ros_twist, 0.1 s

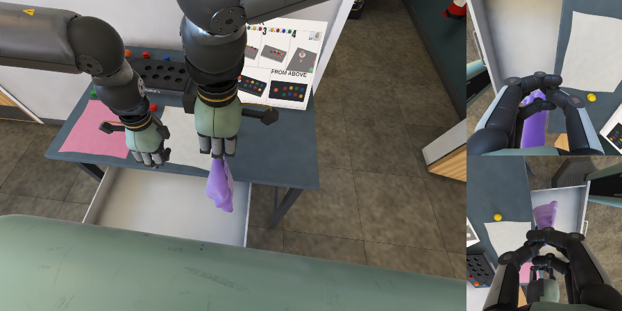R 360 69 1089, 0 1 -100, -100 0 0, 0, tips 0 -8 144, 23 -14 125, 0 9 145, -23 -14 125. L 378 243 972, -1 0 -100, 100 -1 -1, 0, tips 0 0 143, 23 14 124, 0 -12 147, -23 14 124. Base. Head 8 60. Camera 120 12 1477, 49 7 -87, 14 -99 0

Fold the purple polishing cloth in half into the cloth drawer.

right_twist: {linear: {x: -0.004, y: 0.002, z: 0.009}, angular: {x: 0.00, y: 0.00, z: 0.00}}
right_gripper: {position: 0.000}
right_thumb: {thumb_x: 0.000, thumb_y: 0.000, thumb_z: 0.000}
right_index: {index_x: 0.000, index_y: 0.000, index_z: 0.000}
right_middle: {middle_x: 0.000, middle_y: 0.000, middle_z: 0.000}
right_ring: {ring_x: 0.000, ring_y: 0.000, ring_z: 0.000}
left_twist: {linear: {x: 0.000, y: 0.000, z: 0.000}, angular: {x: 0.00, y: 0.00, z: 0.00}}
left_gripper: {position: 0.000}
left_thumb: {thumb_x: 0.000, thumb_y: 0.000, thumb_z: 0.000}
left_index: {index_x: 0.000, index_y: 0.000, index_z: 0.000}
left_middle: {middle_x: 0.000, middle_y: 0.000, middle_z: 0.000}
left_ring: {ring_x: 0.000, ring_y: 0.000, ring_z: 0.000}
cmd_vel: {linear: {x: 0.000, y: 0.000}, angular: {z: 0.00}}
head: {pan: 0.00, tilt: 0.00}
